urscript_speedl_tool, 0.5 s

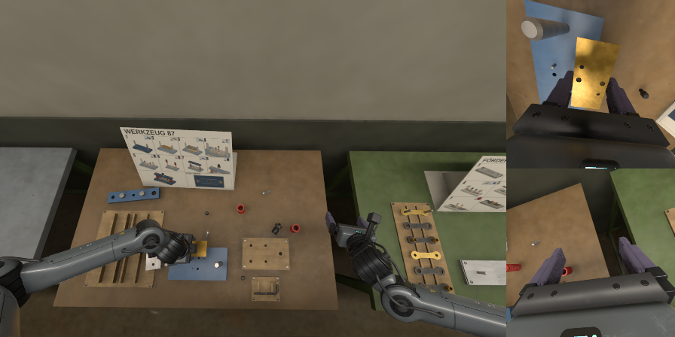R 302 715 96, 10 78 62, 99 -1 -15, 94. L -241 874 7, 0 100 0, 1 0 100, 58. Base. Head 0 69. Camera 951, 0 93 36, 100 0 0

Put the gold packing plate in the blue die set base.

speedl(in_tool([0.000, 0.000, 0.000, 0.00, 0.00, 0.00]), a=5) # right
rq_move(0) # right
speedl(in_tool([-0.040, -0.100, 0.034, 0.00, 0.00, 0.00]), a=5) # left
rq_move(126) # left
set_base([0.000, 0.000, 0.000])
set_head([0.00, 0.00])
